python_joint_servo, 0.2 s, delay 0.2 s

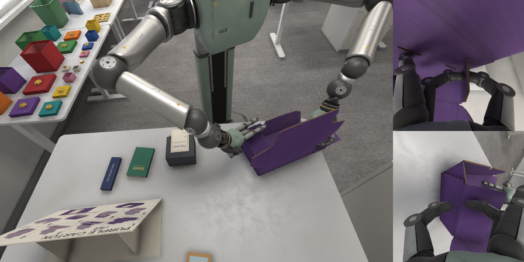R joints 93 52 -113 102 -40 27 40, 504 -126 883, -8 65 -76, -24 72 65, 24, tips 0 -21 129, 23 103 129, 0 21 131, -23 103 129. L joints 85 51 -113 105 -30 -9 -3, 575 144 821, 35 -45 -82, 77 64 -1, 0, tips 0 21 126, 23 -91 139, 0 4 125, -23 -88 141. Torso joints 714. Base. Camera 844 -374 1566, -57 11 -81, 33 94 -11
right.servo_j([1.617, 0.902, -1.966, 1.779, -0.700, 0.465, 0.700])
right.gripper.move(0.024)
right.move_thumb(0.000, -0.021, 0.129)
right.move_index(0.023, 0.103, 0.129)
right.move_middle(0.000, 0.021, 0.131)
right.move_ring(-0.023, 0.103, 0.129)
left.servo_j([1.492, 0.888, -1.974, 1.838, -0.516, -0.150, -0.053])
left.gripper.move(0.000)
left.move_thumb(0.000, 0.021, 0.126)
left.move_index(0.023, -0.091, 0.139)
left.move_middle(0.000, 0.004, 0.125)
left.move_ring(-0.023, -0.088, 0.141)
torso.move(0.714)
base.move(0.000, 0.000, 0.000)

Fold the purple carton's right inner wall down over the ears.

right.servo_j([1.721, 0.816, -2.003, 1.837, -0.808, 0.348, 0.574])
right.gripper.move(0.025)
right.move_thumb(0.000, -0.021, 0.128)
right.move_middle(0.000, 0.022, 0.132)
left.servo_j([1.474, 0.875, -1.987, 1.828, -0.503, -0.174, -0.074])
left.move_thumb(0.000, 0.007, 0.120)
left.move_index(0.023, -0.089, 0.140)
left.move_middle(0.000, 0.021, 0.114)
left.move_ring(-0.023, -0.089, 0.140)
torso.move(0.713)
